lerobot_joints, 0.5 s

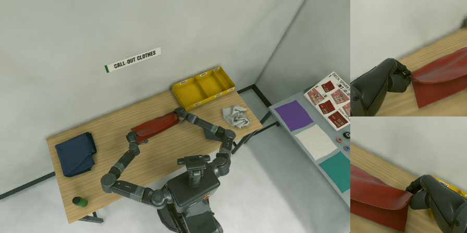R joints 53 46 -54 94 34 -42 51, 626 -208 64, 32 27 -91, 94 3 34, 0, tips 20 49 121, 23 60 126, 5 52 123, -13 50 122, -27 52 110. L joints 89 49 -107 103 18 -41 101, 597 171 67, 33 -24 -91, -94 -3 -34, 0, tips 14 -53 119, 22 -59 126, 4 -49 122, -13 -49 122, -27 -51 109. Torso joints 258. Base. Camera -142 262 1736, 40 -24 -88, -46 -89 4
{"right_j1.pos": 52.5, "right_j2.pos": 46.3, "right_j3.pos": -54.2, "right_j4.pos": 94.3, "right_j5.pos": 34.0, "right_j6.pos": -41.9, "right_j7.pos": 50.9, "right_grip.pos": 0, "right_thumb_x.pos": 19.7, "right_thumb_y.pos": 48.8, "right_thumb_z.pos": 120.6, "right_index_x.pos": 22.5, "right_index_y.pos": 60.1, "right_index_z.pos": 126.3, "right_middle_x.pos": 4.6, "right_middle_y.pos": 51.9, "right_middle_z.pos": 123.4, "right_ring_x.pos": -12.6, "right_ring_y.pos": 50.4, "right_ring_z.pos": 122.0, "right_little_x.pos": -27.5, "right_little_y.pos": 52.5, "right_little_z.pos": 109.5, "left_j1.pos": 89.4, "left_j2.pos": 48.6, "left_j3.pos": -107.5, "left_j4.pos": 103.2, "left_j5.pos": 17.8, "left_j6.pos": -41.5, "left_j7.pos": 100.5, "left_grip.pos": 0, "left_thumb_x.pos": 14.2, "left_thumb_y.pos": -52.6, "left_thumb_z.pos": 119.2, "left_index_x.pos": 21.7, "left_index_y.pos": -58.5, "left_index_z.pos": 126.1, "left_middle_x.pos": 3.6, "left_middle_y.pos": -48.8, "left_middle_z.pos": 122.2, "left_ring_x.pos": -12.6, "left_ring_y.pos": -49.4, "left_ring_z.pos": 121.8, "left_little_x.pos": -27.1, "left_little_y.pos": -51.4, "left_little_z.pos": 109.4, "t1.pos": 258.1, "forward.pos": 0.0, "left.pos": 0.0, "turn_left.pos": 0.0}

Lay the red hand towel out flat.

{"right_j1.pos": 39.5, "right_j2.pos": 47.4, "right_j3.pos": -49.0, "right_j4.pos": 97.3, "right_j5.pos": 13.9, "right_j6.pos": -29.9, "right_j7.pos": 60.4, "right_grip.pos": 0, "right_thumb_x.pos": 20.3, "right_thumb_y.pos": 75.7, "right_thumb_z.pos": 103.8, "right_index_x.pos": 19.3, "right_index_y.pos": 34.4, "right_index_z.pos": 114.8, "right_middle_x.pos": 4.4, "right_middle_y.pos": 46.7, "right_middle_z.pos": 120.3, "right_ring_x.pos": -12.6, "right_ring_y.pos": 51.2, "right_ring_z.pos": 122.0, "right_little_x.pos": -27.5, "right_little_y.pos": 53.3, "right_little_z.pos": 109.5, "left_j1.pos": 75.8, "left_j2.pos": 49.7, "left_j3.pos": -103.7, "left_j4.pos": 107.6, "left_j5.pos": -10.8, "left_j6.pos": -49.6, "left_j7.pos": 115.0, "left_grip.pos": 0, "left_thumb_x.pos": 20.3, "left_thumb_y.pos": -75.9, "left_thumb_z.pos": 103.5, "left_index_x.pos": 19.6, "left_index_y.pos": -33.9, "left_index_z.pos": 114.9, "left_middle_x.pos": 4.3, "left_middle_y.pos": -44.7, "left_middle_z.pos": 119.4, "left_ring_x.pos": -12.6, "left_ring_y.pos": -49.3, "left_ring_z.pos": 121.8, "left_little_x.pos": -27.0, "left_little_y.pos": -51.3, "left_little_z.pos": 109.4, "t1.pos": 257.7, "forward.pos": 0.1, "left.pos": 0.1, "turn_left.pos": 0.0}
